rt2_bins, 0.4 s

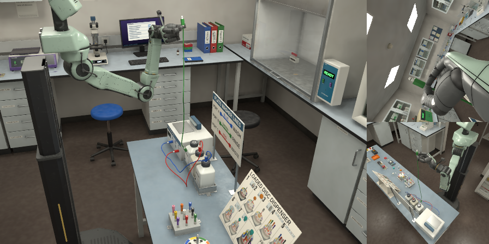R 589 -99 859, 72 -64 27, -64 -76 -11, 0, tips 22 44 129, 25 63 131, 9 54 76, -13 52 68. Base. Camera 87 -1668 1208, 27 84 -46, 95 -30 1

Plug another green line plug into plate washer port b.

0 128 128 128 128 128 128 255 128 128 128 128 128 128 128 128 128 128 128 128 128 128 128
